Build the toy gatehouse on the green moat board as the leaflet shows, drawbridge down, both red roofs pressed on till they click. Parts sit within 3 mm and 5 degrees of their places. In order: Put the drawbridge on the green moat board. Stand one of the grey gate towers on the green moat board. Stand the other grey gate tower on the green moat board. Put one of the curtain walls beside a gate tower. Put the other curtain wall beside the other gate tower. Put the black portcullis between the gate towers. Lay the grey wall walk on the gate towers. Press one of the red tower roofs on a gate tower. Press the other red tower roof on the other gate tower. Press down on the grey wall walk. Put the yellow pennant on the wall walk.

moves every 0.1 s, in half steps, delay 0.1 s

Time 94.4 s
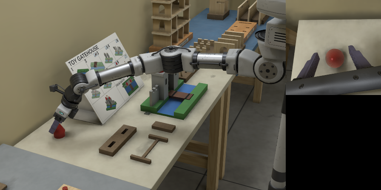C526 R405700580448585510520500598072e523634593

R500530500
R500516500
hold
R500500500
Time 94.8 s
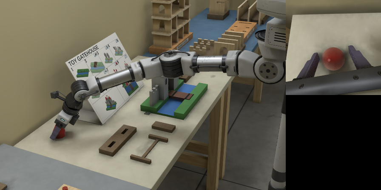C526 R405708580448585510520500598072e523638591

hold
R500500500500502500466
hold
hold
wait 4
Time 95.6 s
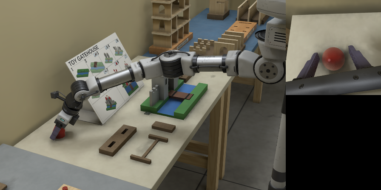C526 R405708580448585511520500598072e522638591

hold
hold
hold
R502498500
